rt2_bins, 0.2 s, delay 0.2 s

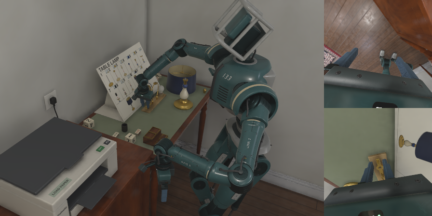R 408 -513 772, -14 -21 -97, 84 -55 0, 27. L 418 302 880, 0 1 -100, 0 -100 -1, 110. Base. Camera 586 1262 1885, -13 -83 -54, -99 13 4

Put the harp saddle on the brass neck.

0 128 128 125 128 128 128 193 128 128 128 128 128 128 0 128 128 128
